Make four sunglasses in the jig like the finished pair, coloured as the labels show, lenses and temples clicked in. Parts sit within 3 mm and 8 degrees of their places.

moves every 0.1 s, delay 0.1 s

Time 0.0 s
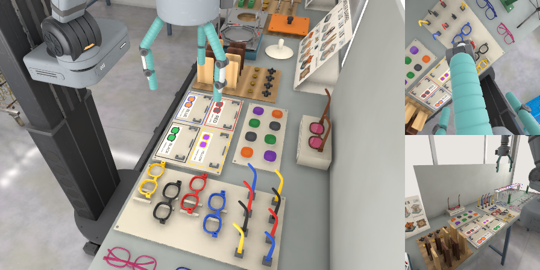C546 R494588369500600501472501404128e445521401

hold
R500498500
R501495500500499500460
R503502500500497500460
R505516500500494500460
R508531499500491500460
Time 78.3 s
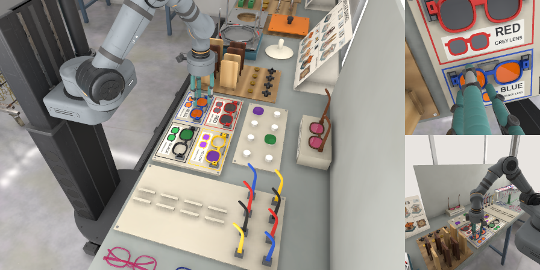C546 R497688481500600500524500403049e466572454

hold
hold
hold
hold
hold
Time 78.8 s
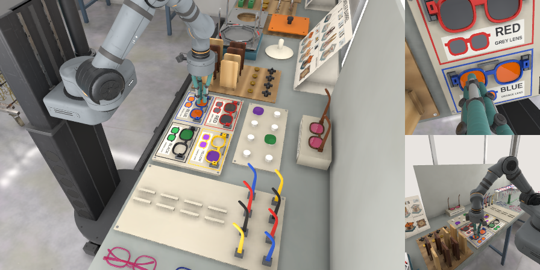C546 R497688481500600500524500403009e466572454

hold
R500504500
R500507500
R500508500
R500510500
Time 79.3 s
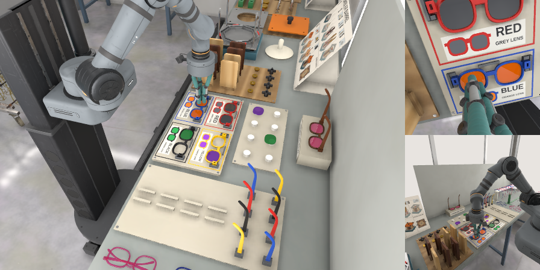C546 R497689481500600500524500403009e467573454

hold
R500510500
hold
hold
R500511500
R500513500
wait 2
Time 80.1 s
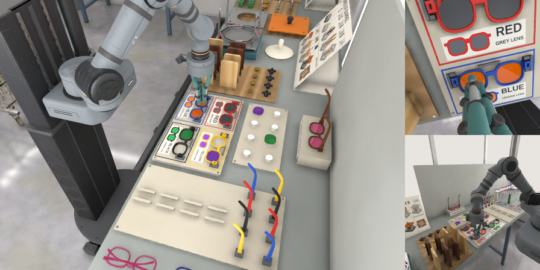C546 R497689481501600500524500403009e467573454

R501498500
R504485499
R515478496500501500500
R528481492500502500540
R542492489500502500540
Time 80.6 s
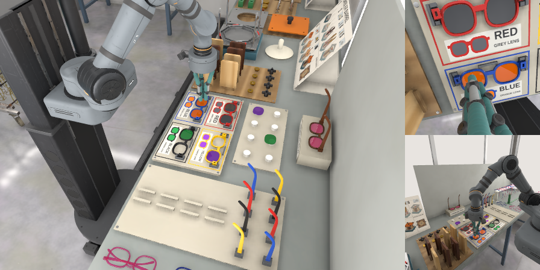C546 R500684480500600500524500403009e466571452

R551501487500503500540
R554503487500503499540
R553503487500503499500
R553503486500503499500
R554503486500503499500
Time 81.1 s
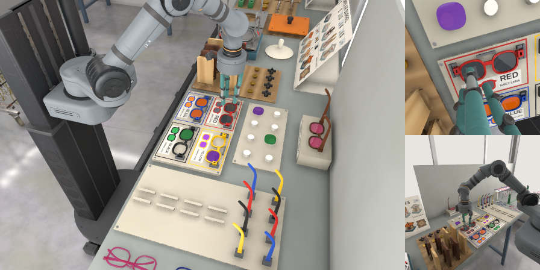C546 R526682474499600500519500402042e482578450

R548503488499503499500
R540502490499503499500
R529501493
R518501495500501498500
R508500498
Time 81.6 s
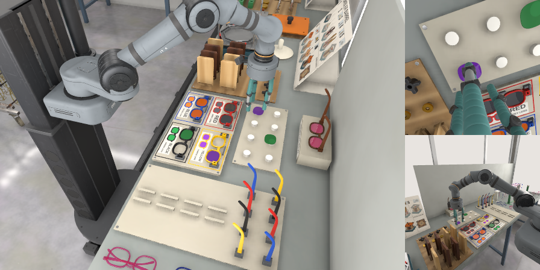C546 R550684468499600500514500401056e498589451

R502500500
hold
hold
R500504500500499500500
R500508500500498500500
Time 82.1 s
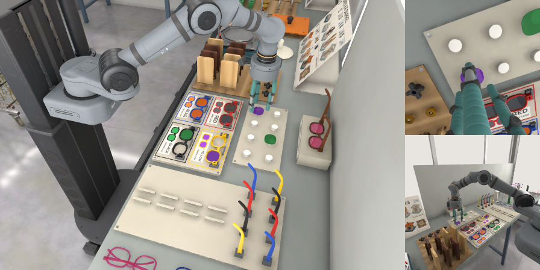C546 R552684467500600500513500401056e499590451

R500510500500498500500
R501508500
R500506500500499500500
R500504500
hold
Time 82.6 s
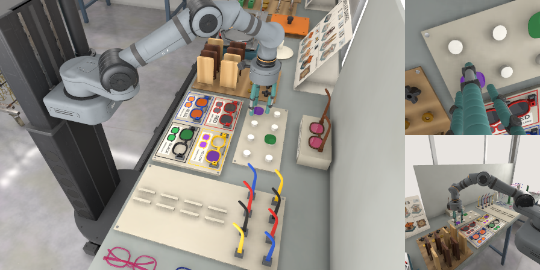C546 R552688467500600500516500401056e500592451

hold
R500500500500500500487
hold
hold
hold
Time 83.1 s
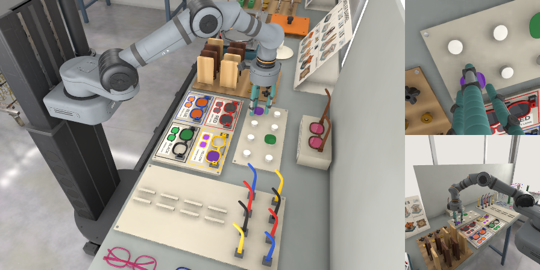C546 R552688467500600500516500401047e500592451

R500499500
R499492499
R496485497500500500497
R486484487e486487486
R477487477500499500500e478481478
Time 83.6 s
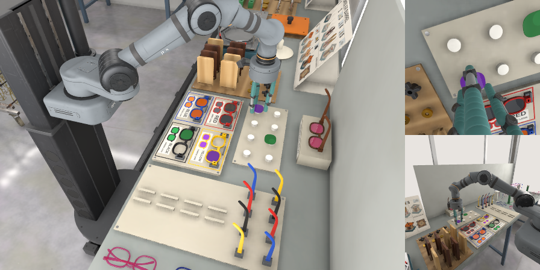C546 R551684466500600500516500401045e499590451

R469493467500498500500
R464499464500498501500
R462502464500498501500
R462503464501498501500
R462503462500498501500
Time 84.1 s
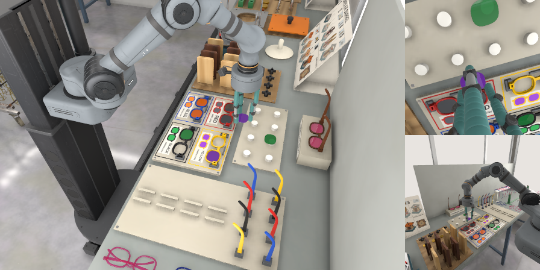C546 R533682448501600500520499402045e485579437

R463503463500498501500
R466502467500498501500
R471502472
R480502480
R488501488500499501500
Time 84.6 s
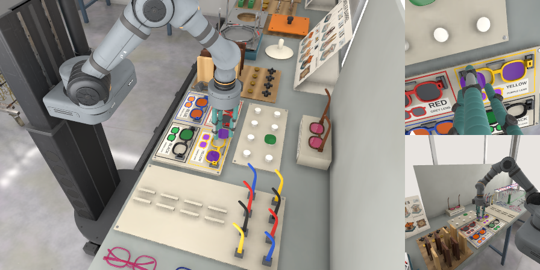C546 R515684430501600500522500403045e471571424

R494500494
R497500497
hold
hold
hold
R500504500
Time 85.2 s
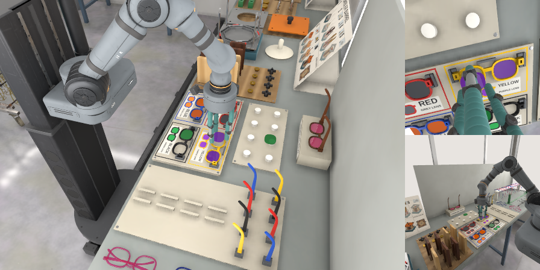C546 R512684427500600500523500403045e469570422

R500508500
R500509500
R500507500
R500505500
R500503500500500500506
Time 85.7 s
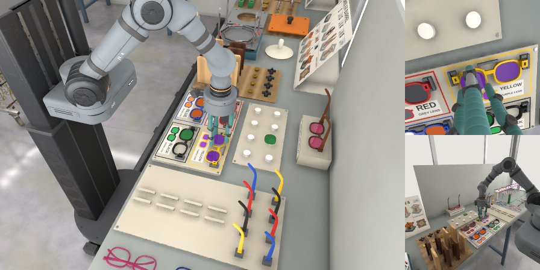C546 R512687427500600500523500403045e471572422

hold
hold
hold
R500500500500500500463
hold
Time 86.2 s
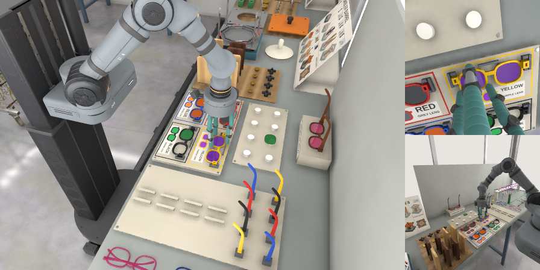C546 R512688427500600500523500403051e471572422

R500499500500500500460
R500499500500500500462
hold
hold
hold
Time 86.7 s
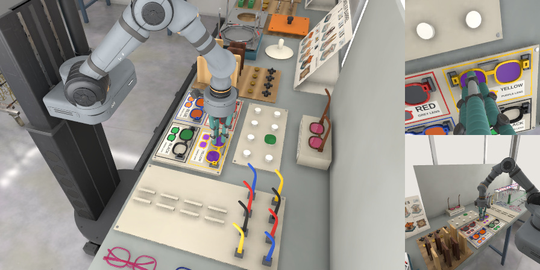C546 R512688427500600500523500403018e471572422

hold
R500501500
R500505500
R500510500
R500511500
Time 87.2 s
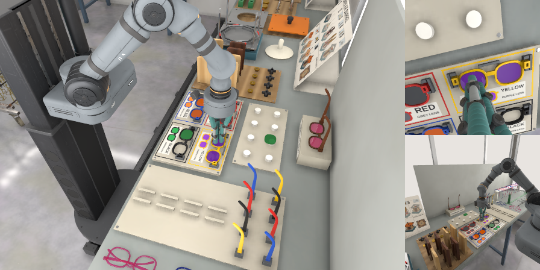C546 R512689427500600500523500403008e471573422

R500514500
R500514500
hold
hold
R500502500
R502491500
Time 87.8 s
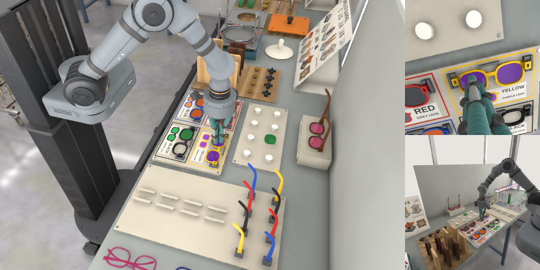C546 R512689427501600500523500403008e472573422

R509481500500499500500
R518477501500499499540
R532487502500499500540
R544498502500498501540e529518504
R548504502499498500540e533524506
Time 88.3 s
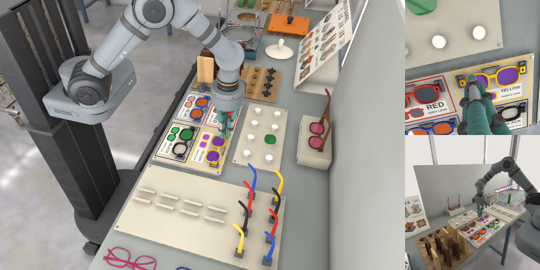C546 R520681428500600500525500403012e474572422

R548503502499498499537
R548502502500498499500
R548503502500498499500
R542504501
R534502501499499499500
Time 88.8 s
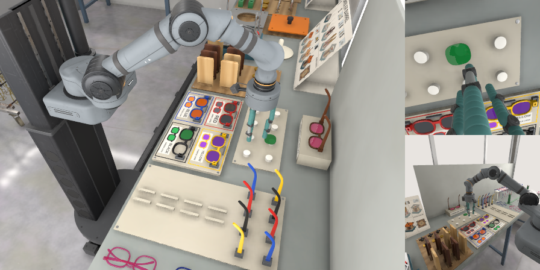C546 R547683429499600500528501404055e493586426

R523501501
R514501501
hold
R502500499
hold
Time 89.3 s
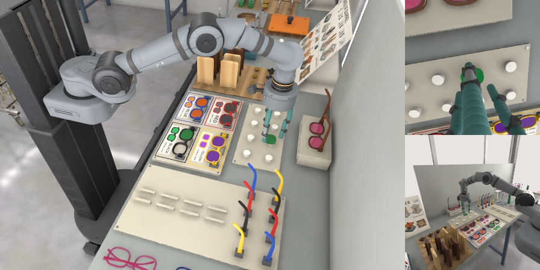C546 R558684429499600500529500404056e501594429

hold
R500504501
R500508500500501500500
R500510500500502500500
R501508500
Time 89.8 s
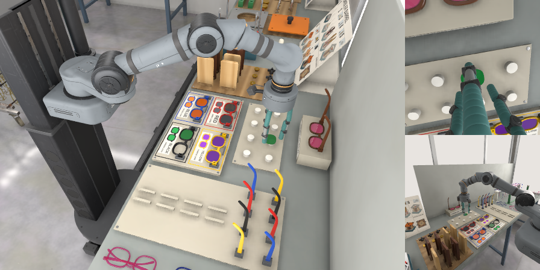C546 R558685429500600500529500404056e502595429

R500505500
R500504500
hold
hold
hold
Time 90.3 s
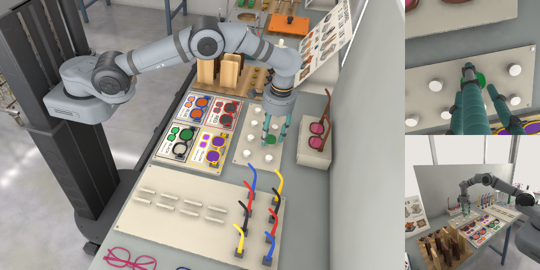C546 R558688429500600500528500404056e502596429

R500500500500500500486
hold
R500500500
hold
hold
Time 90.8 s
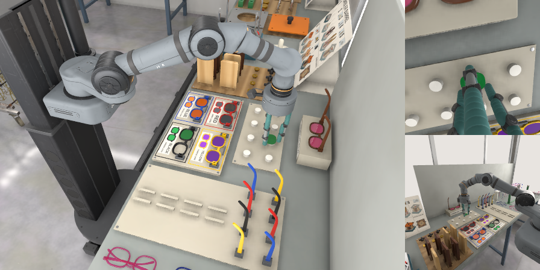C546 R558688429500600500528500404045e502596429

hold
R498497500
R494491501
R483484502
R469480501
R458484498500501500500
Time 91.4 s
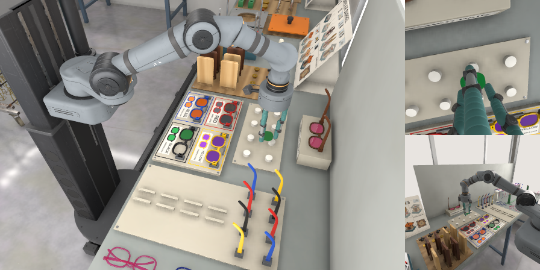C546 R553684430500600499528499404045e499591428

R452494494
R450501492501501501500e463478486
R448503492501501501500
R448502492
R448503492501501501500
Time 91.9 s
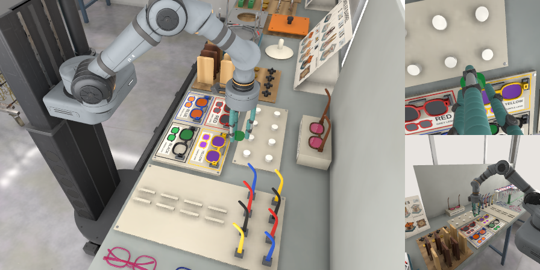C546 R526681426501600500526499403045e479576423

R448503492
R449503492500501502500
R449502492
R449502492500501501500
R452503492
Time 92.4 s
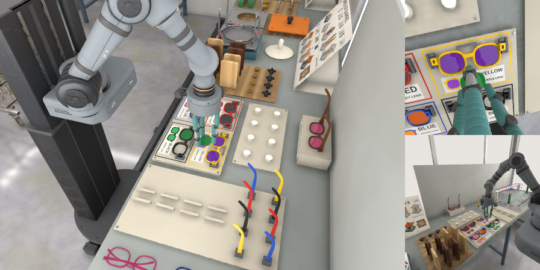C546 R498683422501600499524499403045e459566418

R457503493
R467502495
R479501497
R488501498
R495501499500501501500
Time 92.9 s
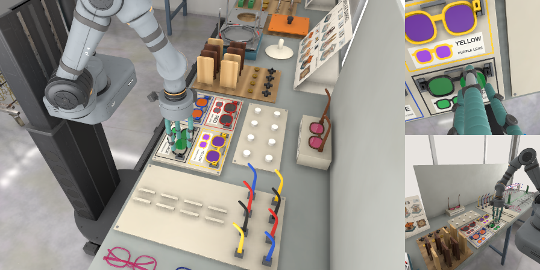C546 R480684419501600499524499403045e446561416

R498500500
hold
hold
hold
R501504500501499501500
R501507501
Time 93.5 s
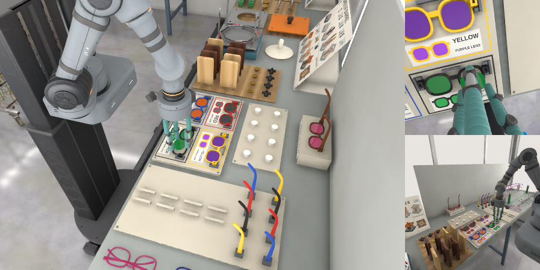C546 R479684418500600499523499403045e446561416

R501508500500499500500
R500508500
R500505500
R500503500500500500505e498505499
Re497503500
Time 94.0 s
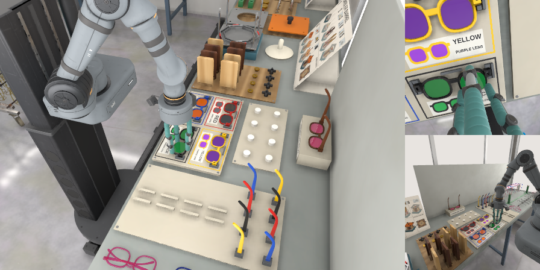C546 R479688419500600500524500403045e449563416

hold
hold
R501500500500500500464
R500500500
hold
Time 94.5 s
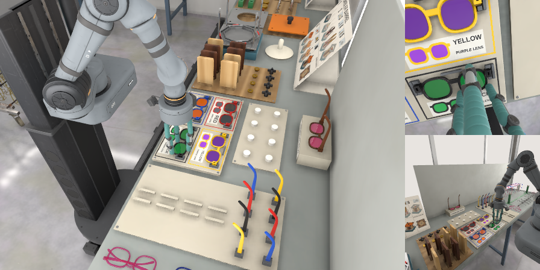C546 R479688419500600500525500403049e448564416

R500499500500500500465
hold
R500500500
hold
hold
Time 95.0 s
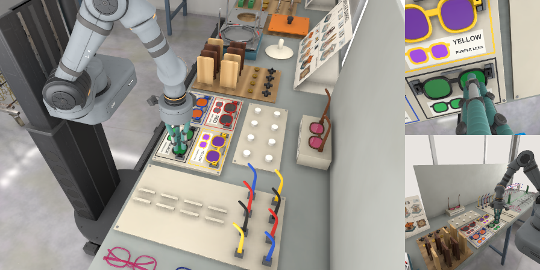C546 R479688419500600500524500403010e448564416

hold
hold
R500504500
R500509500
R499510500
R500511500
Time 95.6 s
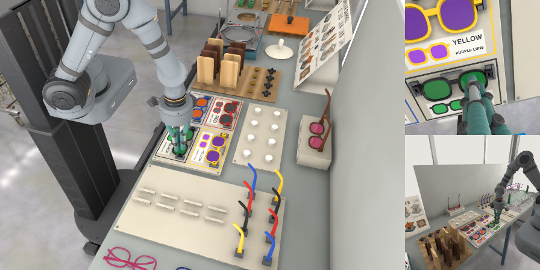C546 R479689419500600500524500403009e449564416

hold
R500511500
hold
hold
R500497500
R502481498
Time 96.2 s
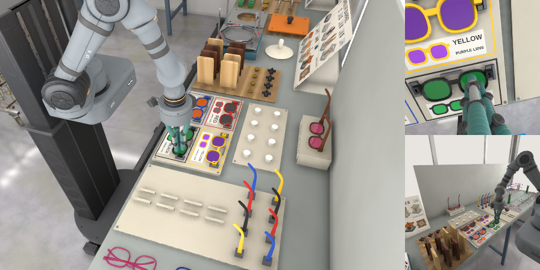C546 R479689419500600500524500403009e449565416

R510464491
R518455484500500500507
R526457478
R531461474
R533463473499501500500
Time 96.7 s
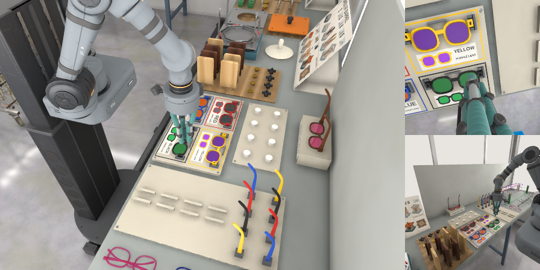C546 R486671413500600501525501403016e442559412

R534464472
R536468470
R539474468
R541481466
R543487465
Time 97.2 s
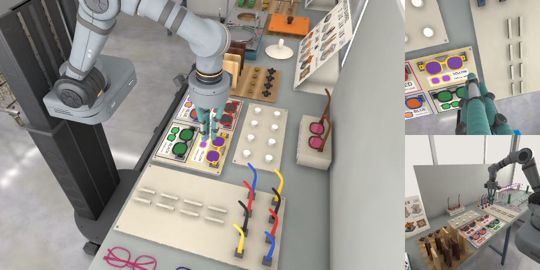C546 R505654397500600501524501403016e451560407

R543493464
R543498464
R540500466
R536501471
R526501478
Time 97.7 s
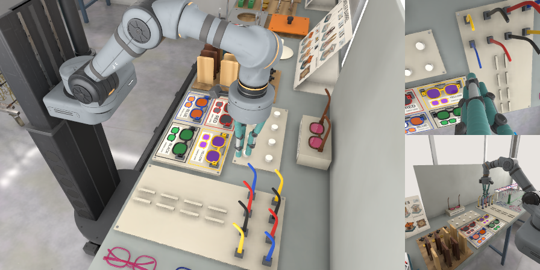C546 R528650379499600501524501403016e473574399

R516501486
R509499492
R505499496
hold
hold
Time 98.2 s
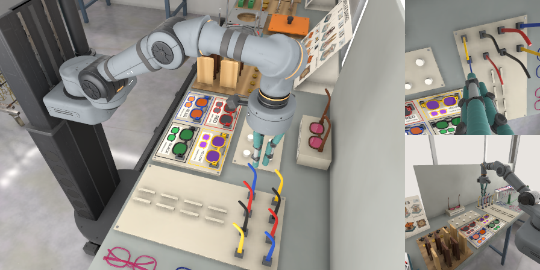C546 R536650372500600501524501403016e483582397

hold
R501508500
R502518501500501500500
R502532500
R501542500e499512493
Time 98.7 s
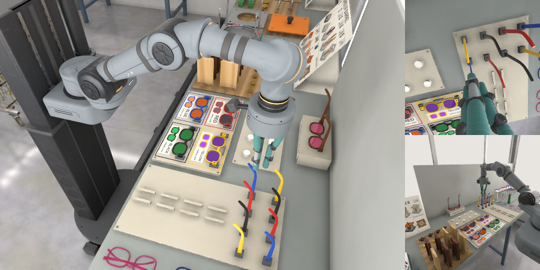C546 R537654372500600500524500403016e483583396

R500544500
R500539500
R500528500
R500517500
R500508500
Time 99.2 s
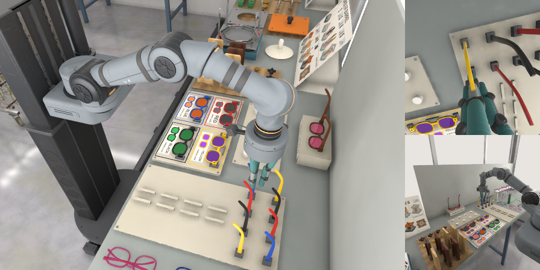C546 R537675372500600500523500403016e484589394

R500503500
R500501500
hold
hold
R500500500500500500484
hold
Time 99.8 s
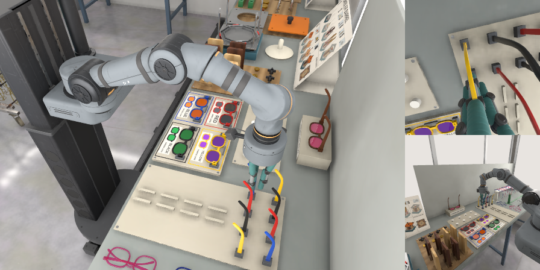C546 R537677372500600500523500403016e484590394

hold
hold
hold
hold
R501498500
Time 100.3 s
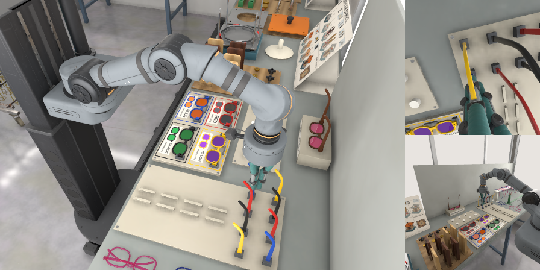C546 R537677372500600500523500403005e484590394

R501491500
R500483503
R497480513
R493483525
R489491538
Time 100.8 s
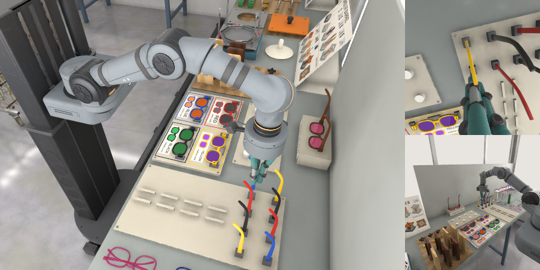C546 R537671375501600500523500403005e482586395

R486498549
R485502553e484484524
R485502555e485487525
R485502554e487487525
R485502554e489488525
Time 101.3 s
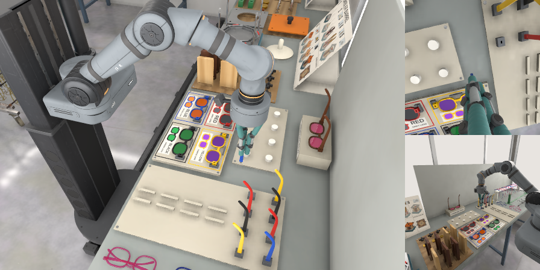C546 R529669400501600499523499403005e474576408

R485502554e490490525
R485502554e491493525
R486502553
R486502553
R486502554
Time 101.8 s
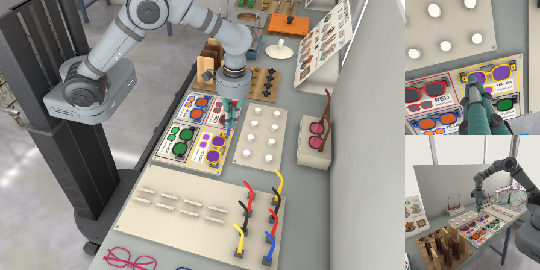C546 R521670430500600499523499403005e468571422

R485502554
R485502554
R485502554
R486502555
R486502553
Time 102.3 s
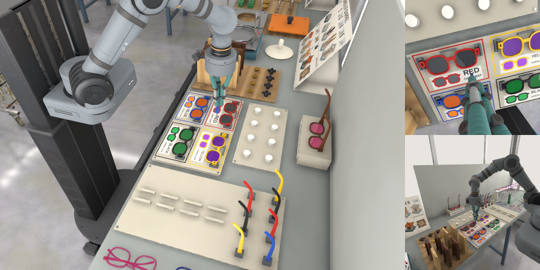C546 R512672459500600499523499403005e466569437

R487502549
R488502543
R491501532
R494501520
R497500510e497504504
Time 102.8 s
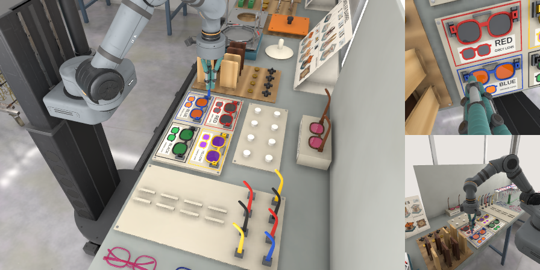C546 R505673484500600499523499403005e466570451

R499500504
R499500501501500500500
hold
hold
hold
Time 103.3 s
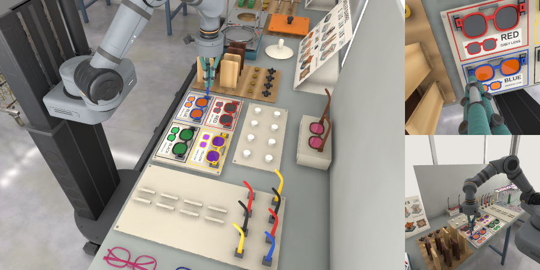C546 R504673487500600500523500403005e465571452

R499502500
R499504500500499500500
R499504500
R500502500
R500503500
R500504500
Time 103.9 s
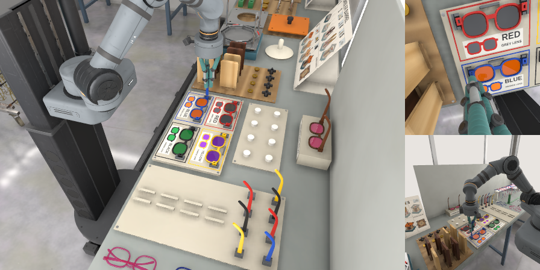C546 R504674487500600500524500403005e465572453

R500506500
R500508500
R500509500
R500509500
R500509500
